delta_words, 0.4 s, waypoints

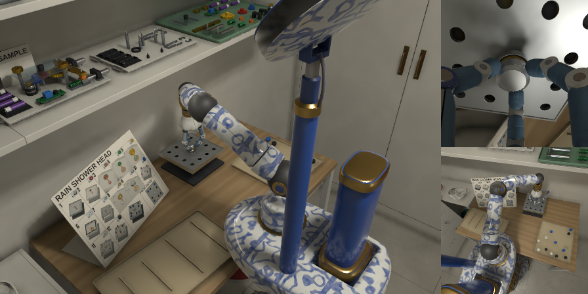R -142 997 1400, 0 100 0, 54 0 -84, 31, tips 0 -24 146, 18 11 146, -20 14 147. Base. Camera 1118, -1 59 81, 100 2 0

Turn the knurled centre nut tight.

R left 1 ccw 26 open 5t500497500i502501500m497502500 B500500500
